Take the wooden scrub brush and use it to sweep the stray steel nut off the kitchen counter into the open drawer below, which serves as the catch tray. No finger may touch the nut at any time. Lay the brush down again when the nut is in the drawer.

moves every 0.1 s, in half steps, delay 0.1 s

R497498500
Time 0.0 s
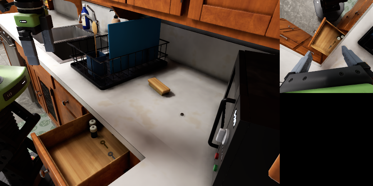C533 R426561392500600500506500600094e367494418

R497502500
R497512500e502514499
R498526501e500530500
R498538501e500544500
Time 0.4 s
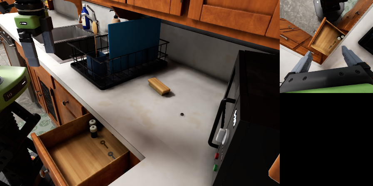C533 R426564392500600500506500600094e367497418

R498546501e501546502
R497550500e501544502
R497544500e501542502
R497538500e501542502
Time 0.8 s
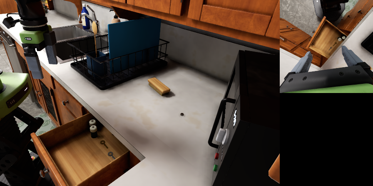C533 R426574392500600500506500600094e367506418

R497538500e501542502
R498540501e500542500
R497538500e500542500
R497538500e500542500
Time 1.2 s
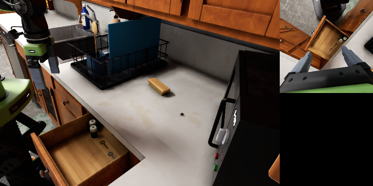C533 R426583392500600500506500600094e367515418

R497536500e500542500
R498538501e500542500
R498538501e500542500
R497538500e500542500
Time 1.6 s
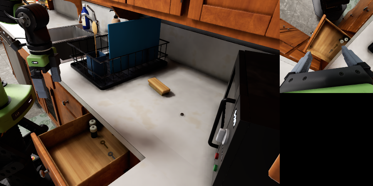C533 R426592392500600500505500600094e367524418

R497534500e500542500
R498522501e499538498
hold
R497498500
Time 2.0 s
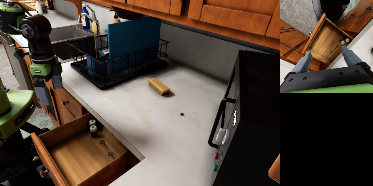C533 R426597392500600500506500600094e367531418

hold
hold
hold
R518502514504490492500
R541504529507478482500
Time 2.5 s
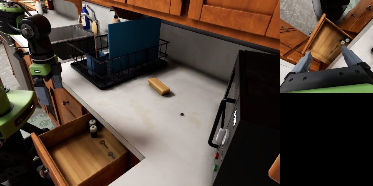C533 R426597392500600500505500600094e367531417

R566506546509464471500
R583506558509456461500
R593506566508450457500
R598506569506448454500
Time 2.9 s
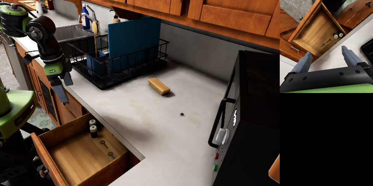C533 R443598404524597511473496596094e369532416

R601504570500450450500
R601504570498452447500
R598502569494454445500
R597502568491456444500
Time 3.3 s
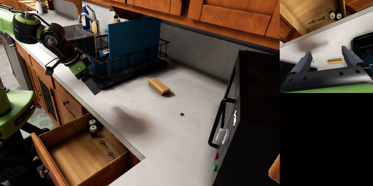C533 R462600417547585522445509583094e375534417

R599500567486458443500
R599500567485462442500
R597500568482464441500
R596498566479468441500
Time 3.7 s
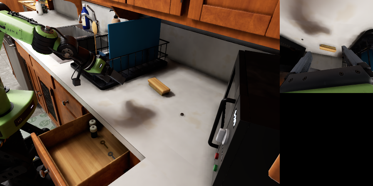C533 R485600433572561533434545560094e385541419

R596498566477472438500
R593498566475476436500
R586498563476482441500
R577496555475486446500
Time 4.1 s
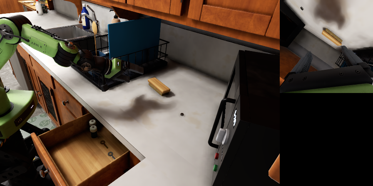C533 R505600446585534540451578538094e397553423

R559496543481490457500
R539498529487494469500
R518498514493498483500
hold
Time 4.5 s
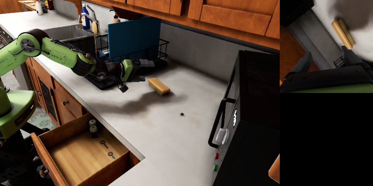C533 R514601453589518542468591528094e404562426

R499496498
hold
R498498501502500499500
R505500521502496496500
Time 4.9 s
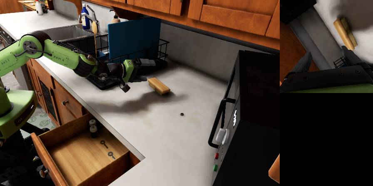C533 R515600454589517542470591527094e405563426

R513502545501492492500
R520506572501488487500
R526506590502484486500
R528506599503482483500
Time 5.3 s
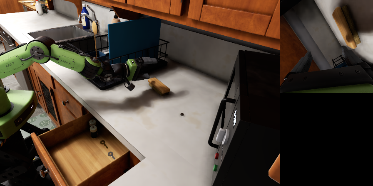C533 R520602470586509550475593526094e410572430

R527508594503484483500
R522518573502488486500
R513528548502492489500
R504534519
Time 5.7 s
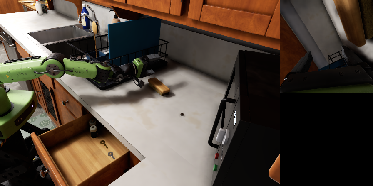C533 R524606483582502557481595525094e415592436

R500530500502500496500
R501516482502506499500
R506504468500510500500
R508496457500514500500
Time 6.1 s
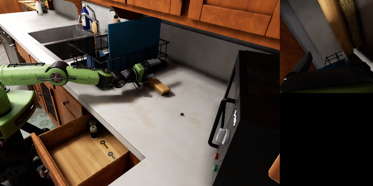C533 R526611479585500553483595526094e415596435

R506498451500516500500
R503496443500520500500
R499496441500520500500
R493496440500520500500
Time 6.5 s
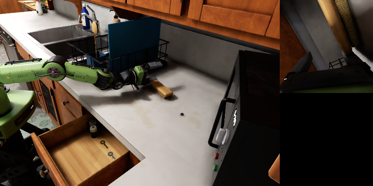C533 R527611468591500541487595528094e414588434

R489498441500520500500
R484496445500518500500
R483496446500516500500
R480498445500516500500
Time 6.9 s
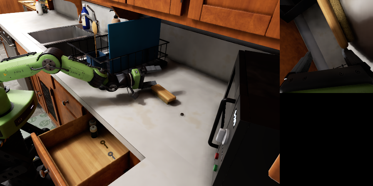C533 R525610458595500531490595530094e412579432

R480498445500516500500
R478496447500516500500
R478496449500514500500
R478498454500512500500
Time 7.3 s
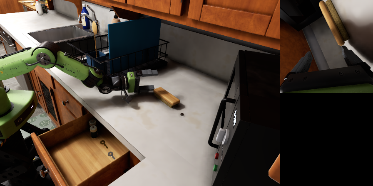C533 R520611446598500519494595530094e410573430

R480498455500512500500
R483498460500512500500
R485492469499510498500
R484478485
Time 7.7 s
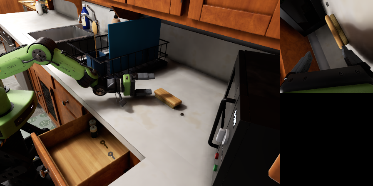C533 R517610439599500512496595530094e408569429

R483460500503502500500
R482458506510500507500
R484470502518498511500
R489486498525500517500
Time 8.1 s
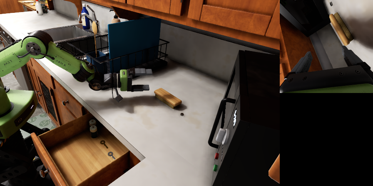C533 R514603439599504512491592539094e404561428

R493496498530502520500
R493498498533502521500
R494498495531502519500
R494500495530504520500
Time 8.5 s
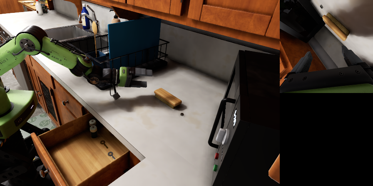C533 R513604439598515513481580556094e401558425

R494500495531504522500
R494500495533504521500
R492502493530506520500
R492502496530508520500
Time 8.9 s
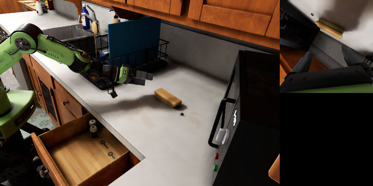C533 R512604438595527514472562573094e400556422

R492500496530508520500
R492500496531508522500
R494500495530510520500
R492500493528512521500
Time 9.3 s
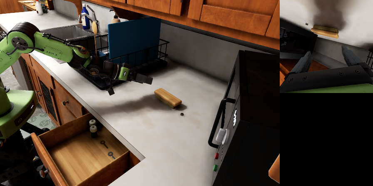C533 R511605437591539515470537588094e398554420

R492502496528512521500
R491500494528512521500
R492502496528514521500
R492500496525514521500
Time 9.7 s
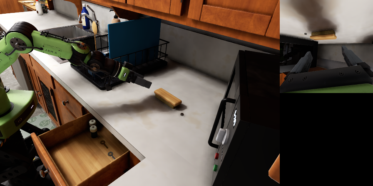C533 R509606436585550516474513596094e398554419

R493500498523512518500
R495500496518510514500
R495500496512506509500
R496498498505504504500
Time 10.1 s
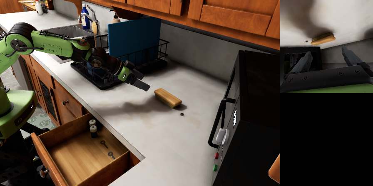C533 R509606436581556517480500598094e399555418

hold
R497496500500500500500
R497496500
hold
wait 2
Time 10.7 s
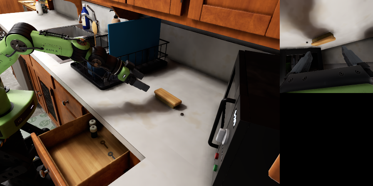C533 R509606436581556516480500598094e398555418

R497496500
R496496498
hold
R497496500
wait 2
R500496500510506500500
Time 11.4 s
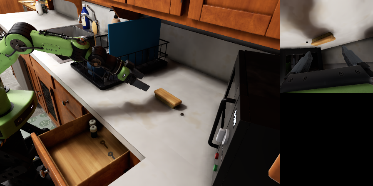C533 R508606436581556516480500598094e398554418

R502494499523516501500
R503492500538526502500
R505490504550532500500e505510484
R511490505563540501500e507516480
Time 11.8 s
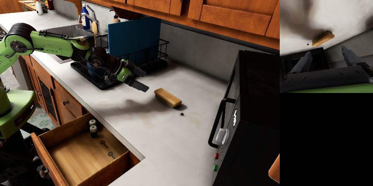C533 R510605436583553516497475597094e399555416

R512492503576546502500
R514494505586550502500
R514494505588550502500
R514496505590548501500
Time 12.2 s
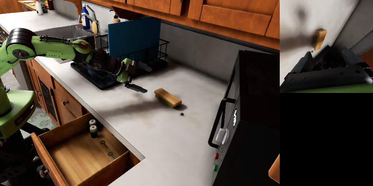C533 R513604437588545515527427563094e401559412

R514498505594548500500
R512500503596544499500
R512502503596542499500
R512506503596540499500
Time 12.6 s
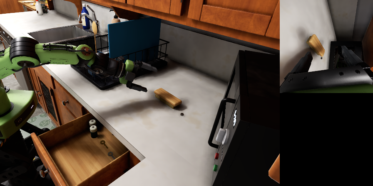C533 R516604438593536513537407492094e403566408

R514508505596536499500
R514508505595532497500
R512508503589530496500
R510510503578524498500e518558484
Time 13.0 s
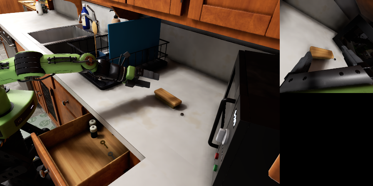C533 R520607439596526511524441423094e407576404

R508510504565518497500
R504506502548514497500
R503502500533510498500
R500500500519504499500
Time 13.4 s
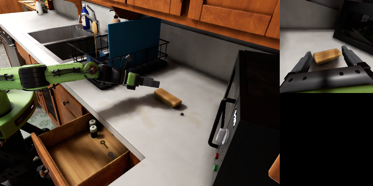C533 R521608440597521509516467407094e409584402

hold
hold
hold
R513504508500504500500
R531512515500508500500
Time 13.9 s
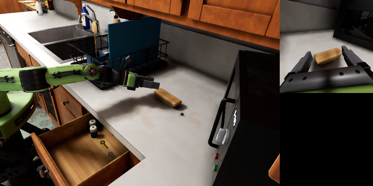C533 R521608439597521510516470406094e410585403

R545520521498510501500
R549520519500512500500
R539524513
R529530506499504498500
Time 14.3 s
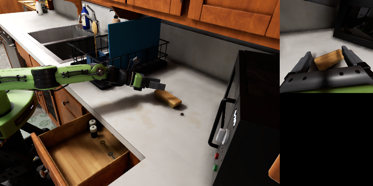C533 R531613443598521503509470405094e415593419

R518528497
R509524496500502500500
R497514485500504500500
R486504478500508500500
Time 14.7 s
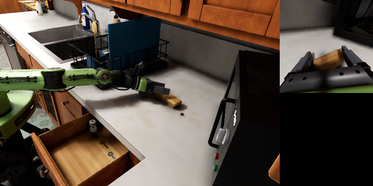C533 R535619443598521501507470405094e416598424

R479498468500510500500
R475494466500510500500
R472496466499512498500
R470496465500512500500
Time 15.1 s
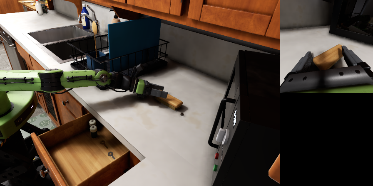C533 R530619436598521493500469405094e415595415

R466498468500512500500
R466496468500512500500
R465498469500512500500
R463498470500512500500
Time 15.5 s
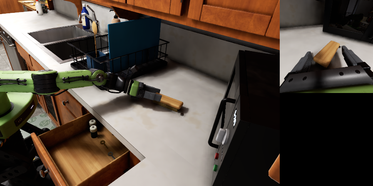C533 R525619430597521486493470405094e413592408

R464496472500512500500
R465496473500510500500
R468498474500508500500
R471498474500508500500
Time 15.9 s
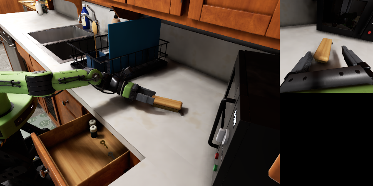C533 R517620424595521478485470406094e411591402

R475498479500506500500
R479498481500506500500
R486498488
hold
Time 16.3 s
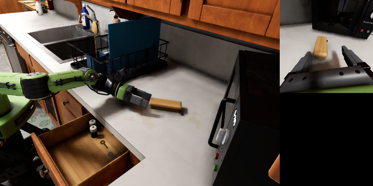C533 R513620420594521474481470407094e409591399

hold
hold
R494488502491496504500
R492478506480494510500
R490466507468490514500
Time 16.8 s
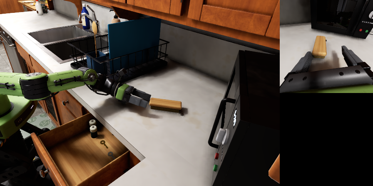C533 R512618420594522475483465408094e409588399

R490462507457486519500
R492458506445482523500
R492456506436478527500
R495464506428474530500
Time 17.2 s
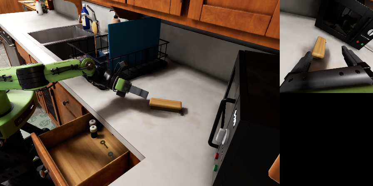C533 R511610422593528477503430429094e407577403

R495470504419470532500
R497478502418466533500e488460524
R497484502418462533500
R500492503416460532500
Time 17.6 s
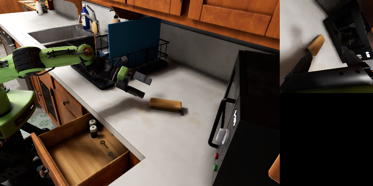C533 R511606423591537480534407483094e404568408

R502492503418458530500
R504496502418456530500
R506498501420454529500
R506500501420452526500
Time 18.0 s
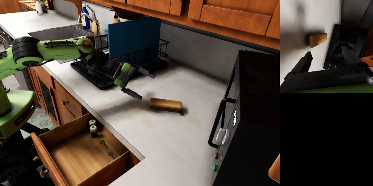C533 R512606423587546484547426549094e403563414

R506500501422450525500
R504500499429452525500
R503498500437456522500
R501498502446462517500
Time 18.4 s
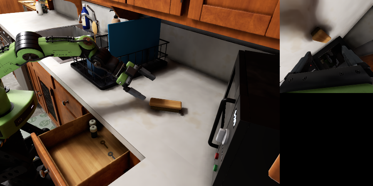C533 R513606424584553488532471590094e403561419

R498500501455468513500
R497500502467476509500
R497498502476482508500
hold
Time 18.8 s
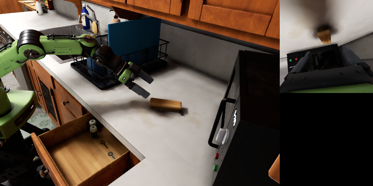C533 R514606424582557489516496599094e403561422

hold
R497498500500500500500
hold
R499500498500500500486
R506516498499504498500
